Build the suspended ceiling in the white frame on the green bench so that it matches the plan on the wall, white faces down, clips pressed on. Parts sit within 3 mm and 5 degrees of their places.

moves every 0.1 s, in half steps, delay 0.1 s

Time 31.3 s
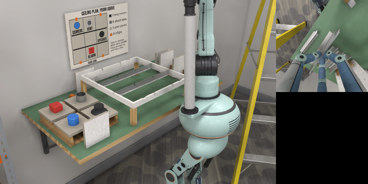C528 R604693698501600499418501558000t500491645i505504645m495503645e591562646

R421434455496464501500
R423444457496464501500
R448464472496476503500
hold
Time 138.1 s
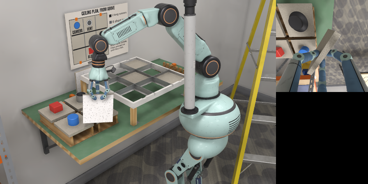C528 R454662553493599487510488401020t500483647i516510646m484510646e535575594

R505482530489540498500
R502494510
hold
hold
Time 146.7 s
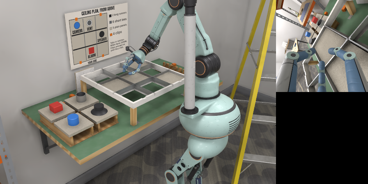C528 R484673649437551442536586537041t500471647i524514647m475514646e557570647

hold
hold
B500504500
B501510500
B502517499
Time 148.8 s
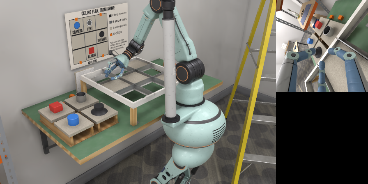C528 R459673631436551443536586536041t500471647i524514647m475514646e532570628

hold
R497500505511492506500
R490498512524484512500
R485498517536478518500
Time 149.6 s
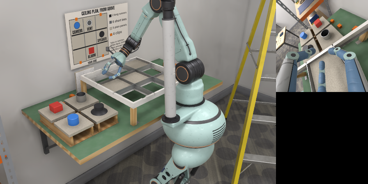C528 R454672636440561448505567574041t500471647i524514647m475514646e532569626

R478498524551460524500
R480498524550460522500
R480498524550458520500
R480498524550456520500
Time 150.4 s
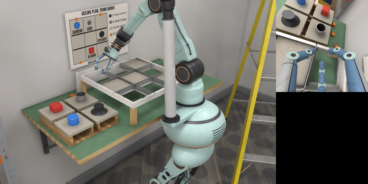C528 R445672647447576463438494578041t500471647i524514647m475514646e529570624

R479496522547450514500
R479498522545448512500
R480500524544450510500
R480500524546448510500
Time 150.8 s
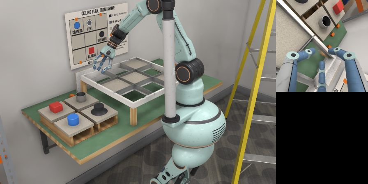C528 R441671652451582472417465542041t500471647i524514647m475514646e527571624

R481498522544448509500
R481498522542448507500
R481500522541446505500
R479500522543444503500
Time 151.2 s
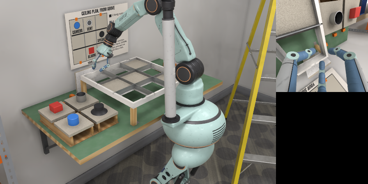C528 R437671657455587481412453493041t500471647i524514647m475514646e524572624

R479500522541444503500
R481500522539444501500
R481500522540444499500
R481500520540444499500
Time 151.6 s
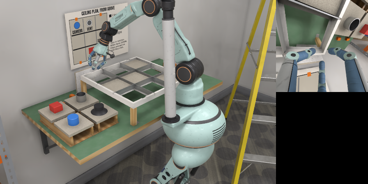C528 R433671662460591490427462444041t500471647i524514647m475514646e521574624

R481500522538442497500
R479500522538442495500
R479500522537442493500
R481500522535442492500
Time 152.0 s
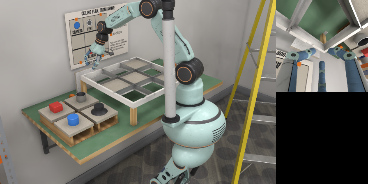C528 R428671667464593501459485410041t500471647i524514647m475514646e517577624

R481500522535444490500
R481502522535442490500
R481504520534440488500
R479504522534442486500
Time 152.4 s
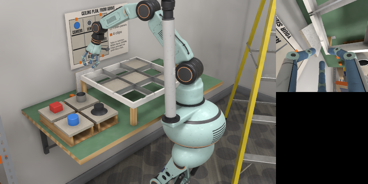C528 R424671672469594511503512401041t500471647i524514647m475514646e513580624

R479504522532442484500
R478506524529444483500
R478512524527448483500
R478522526524456486500
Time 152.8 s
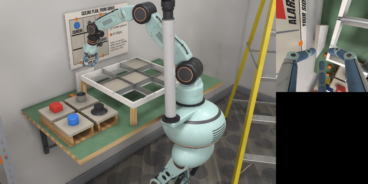C528 R420673677473594520546531417041t500471647i524514647m475514646e507585625

R478528524518468489500
R481532520511480494500
R486530515
R493518509502498500500
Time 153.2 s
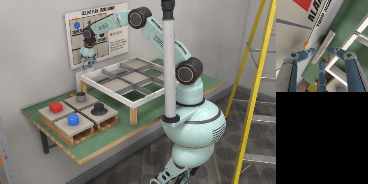C528 R415679682475593526565536433041t500471647i524514647m475514646e503591627

hold
hold
hold
hold
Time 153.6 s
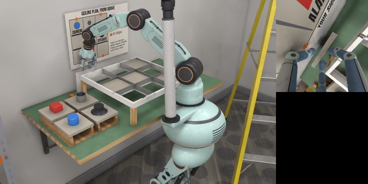C528 R415680683475593526565536433041t500471647i524514647m475514646e502592628

R499506496500500502500
R499514492
R499522494500500502500
R500526498
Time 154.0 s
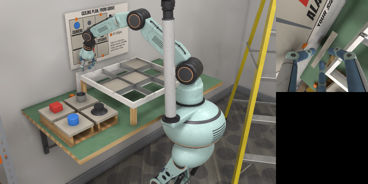C528 R415682682475593526565537433041t500471647i524514647m475514646e502592627

R500528500
R500524500498500498500
R502516498493500493500
R504504497488500488500
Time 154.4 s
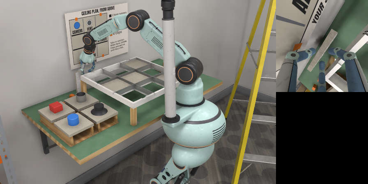C528 R415687682475593526565536433041t500471647i524514647m475514646e501594628

R504498497483500487500
R503498495483500487500
R502500498490500492500
hold
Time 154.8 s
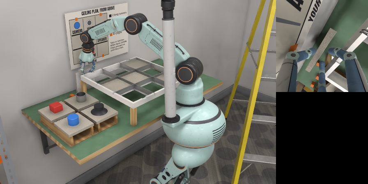C528 R416688680484598515568521430041t500471647i524514647m475514646e498600631

hold
hold
R500500500t500513500i492495500m508495500
hold
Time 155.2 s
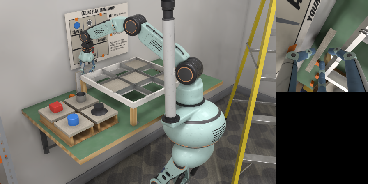C528 R416688680485598514568521430040t500472647i524514647m475514646e498600631

hold
Rt500505500m504498500
Rt500507498i496497498m505497499
Rt500509497i494496498m507495499
Rt500511496i493494497m508494498
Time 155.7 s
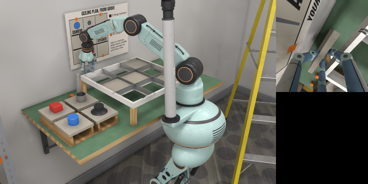C528 R416688680485598514568521430023t500483648i518511647m483511647e498600631

Rt500512495i493493496m507492497
Rt500512494i494491496m506491495
Rt500512493i494490496m504489495
hold
hold
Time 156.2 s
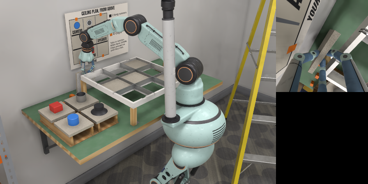C528 R416688680485598514568521430020t500483647i516511647m484510647e498600631

R502476498
R505448495
R507420491504502499500
R508402486510504500500
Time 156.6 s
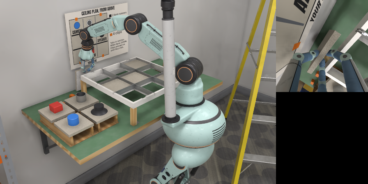C528 R416683680485598515568521430020t500483647i515510647m484510647e499597630

R507392483516506497500
R506390479521508494500
R508402476521516492500
R513414469519524491500
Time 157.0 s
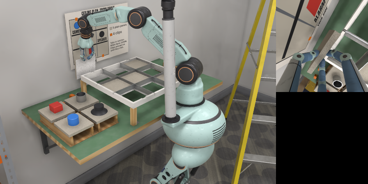C528 R418657676488595528564529429020t500483647i515510647m484510647e504586621

R526428453517534491500
R536442441515540493500
R527468459509528494500
R510488486504512497500
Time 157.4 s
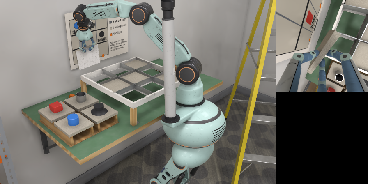C528 R425643666501592540547535419020t500483647i515510647m484510647e506580613

hold
R500502502500500498500
R505502491502504498500
R527498459507522495500
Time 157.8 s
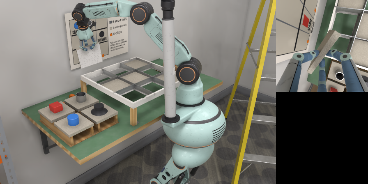C528 R426643666503591541545535418020t500483647i515510647m484510647e506581613

R552494426515540491500
R567498409521548490500
R569506407523548492500
R571512406525546492500
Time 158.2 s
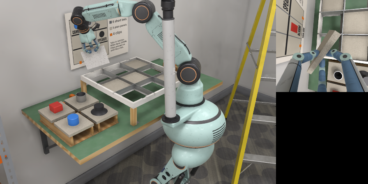C528 R438642651520586548522543413020t500483647i515510647m484510647e510575604

R569514409525544494500
R569518409529542493500
R572520410532542494500
R572524410534540496500
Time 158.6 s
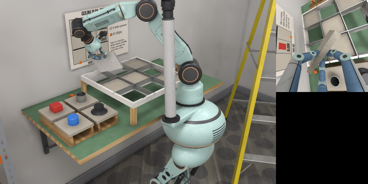C528 R454646631539574555497561421020t500483647i515510647m484510647e512573596

R574528410534536496500
R574532410536534498500
R572534414538532499500
R569536419538530499500
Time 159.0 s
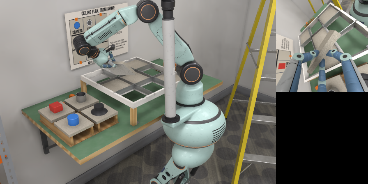C528 R470651613554558560479579443020t500483647i515510647m484510647e510573587

R567542421536528500500
R552548438529520501500
R537552457520514500500
R521548478512508500500
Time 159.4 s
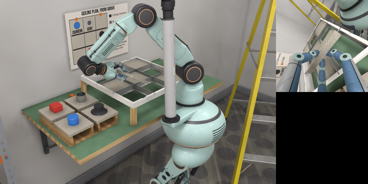C528 R483661598564544563470590468020t500483647i515510647m484510647e505578579

R507538493504504499500
R502522498
hold
hold
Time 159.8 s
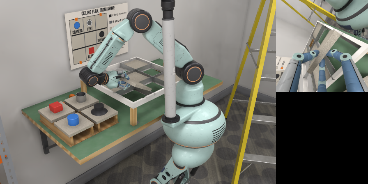C528 R485667596566541563470591472020t500483647i515510647m484510647e502581578

hold
hold
R502520502498498498500
R503538504498496498500
R502544502501498496500
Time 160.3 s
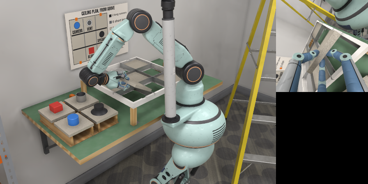C528 R485670596566542563470591471020t500483647i515510647m484510647e501583578

R500542498505500493500
R500534500505500495500
R500524502504500497500
R502514502
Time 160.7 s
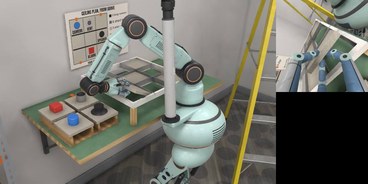C528 R485678596567537564474593473020t500483647i515510647m484510647e495589576

hold
hold
R500500500
Rt500501500i501499500m499500500
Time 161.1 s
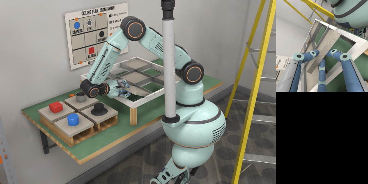C528 R485679596567537564474593474020t500483647i515510647m484510647e495589576

Ri501500500m499500500
Rt500499500i501500500m499500500
Rt500498500i502501500m498501500
Rt500496499i504502500m496502500
Rt500490499i510504500m491504500
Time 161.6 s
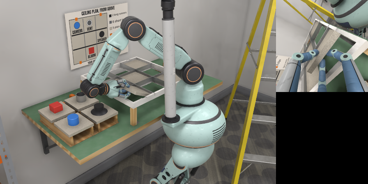C528 R485679596567537564474593474024t500481647i516512647m483511647e495589576

Ri508503500
Rt500495500i505501500m495502500
R495506497m499500500
R490512492498500502500
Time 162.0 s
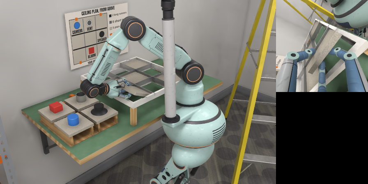C528 R485680596567537564474593474042t500472647i525515647m475515647e495590576

R488512488497500505500m501499500
R488508488495500505500
R490504492495500505500
R493500495495500505500
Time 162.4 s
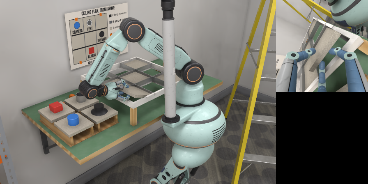C528 R483682594566541563471591471041t500472647i525515647m476514647e494591575

R495500495495500505500
hold
R497500496496500503500
R496500499497500505500
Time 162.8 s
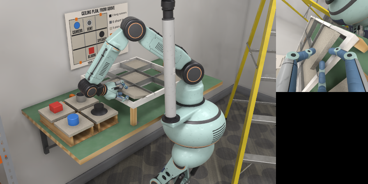C528 R482682593565544562469590469041t500472647i525515647m476514647e495589575

R496500499497500505500
R497500496496500503500i499499500
R495496493495500505500
R490490492493500509500
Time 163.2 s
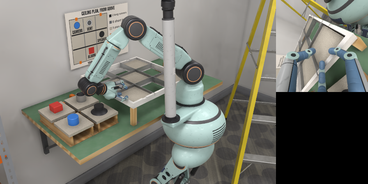C528 R481682592563548561466588466040t500472647i525514647m476514647e496588575

R493490493493500507500
hold
hold
R501482506
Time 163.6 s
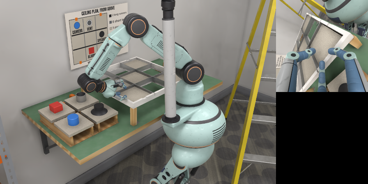C528 R480681591561553559463585463040t500472647i524514647m476514647e498586576

R505466515
R511466541
R515474564
R517484576
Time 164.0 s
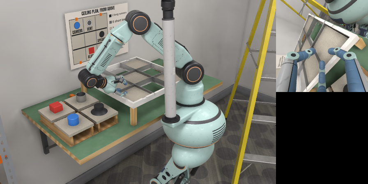C528 R481675597561553559463585463040t500472647i524514647m476514647e502581581

R517492574
R512496559
R509496541
R505498519
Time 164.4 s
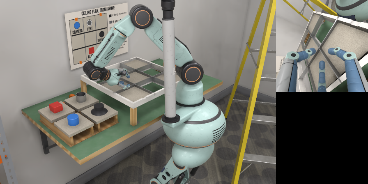C528 R484673611562553559463585463040t500472647i524514647m476514647e504578587

R501500506
hold
hold
B500501500
B500505500
